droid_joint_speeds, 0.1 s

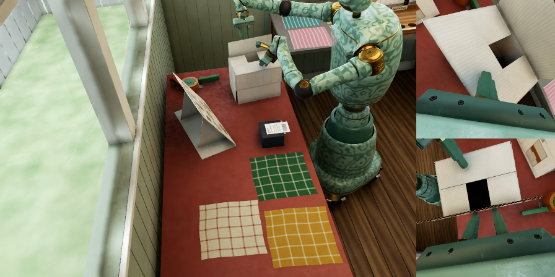R joints 93 34 -56 63 145 -135 -18, 593 -238 280, -5 41 -91, 99 16 1, 30. L joints 82 13 -68 99 86 -92 75, 525 -79 214, 36 -48 -80, -57 -79 21, 0. Torso joints 294. Base. Camera 744 1640 1353, 6 -72 -70, -99 3 -11

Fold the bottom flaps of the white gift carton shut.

[-0.01, 0.00, 0.00, 0.08, -0.01, 0.04, 0.04, 0.73, 0.00, -0.01, 0.00, 0.00, 0.00, 0.00, 0.01, 1.00, 0.000, 0.000, 0.000, 0.00]
